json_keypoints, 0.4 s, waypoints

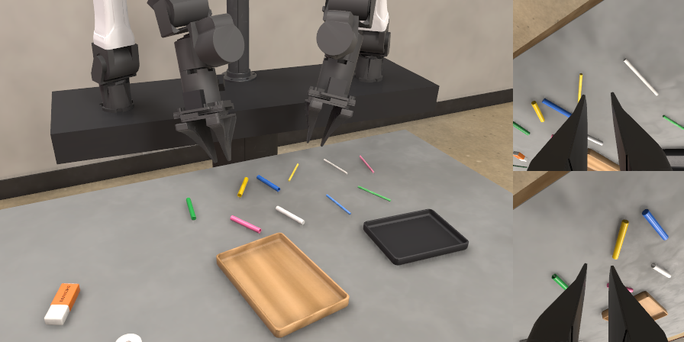R 346 -153 58, 40 5 -92, 45 86 24, 22. L 325 36 52, 23 -32 -92, 40 89 -21, 24. Camera 1084 -347 453, -82 29 -49, 33 95 1
{"right": {"points": [298.2, -158.6, 168.4, 336.4, -170.9, 53.4, 355.4, -135.0, 63.5]}, "left": {"points": [297.7, 74.9, 162.3, 334.2, 55.7, 47.5, 316.7, 16.6, 56.8]}}

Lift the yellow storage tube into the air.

{"right": {"points": [315.0, -136.9, 150.5, 347.2, -152.4, 34.0, 368.0, -117.1, 42.6]}, "left": {"points": [292.9, 43.2, 136.0, 354.9, 27.6, 32.1, 327.5, -6.5, 30.1]}}
